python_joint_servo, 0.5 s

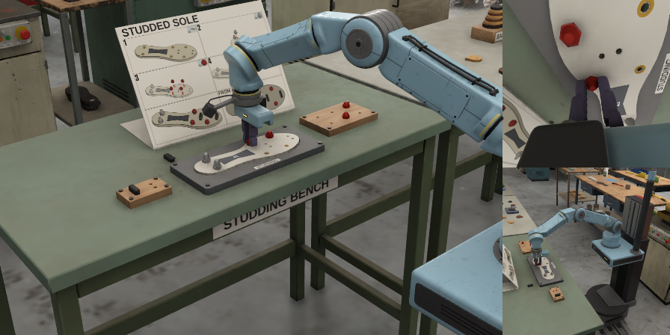R joints -11 61 3 53 -25 78 87, 728 149 917, 0 0 -100, -100 9 0, 16. Torso joints 529. Base. Camera -480 1065 1608, 71 -54 -45, -62 -79 -3
arm.servo_j([-0.200, 1.062, 0.052, 0.923, -0.439, 1.369, 1.516])
arm.gripper.move(0.016)
torso.move(0.529)
base.move(0.000, 0.000, 0.000)

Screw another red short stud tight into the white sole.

arm.servo_j([-0.239, 1.054, -0.061, 0.942, -0.325, 1.358, 1.971])
arm.gripper.move(0.000)
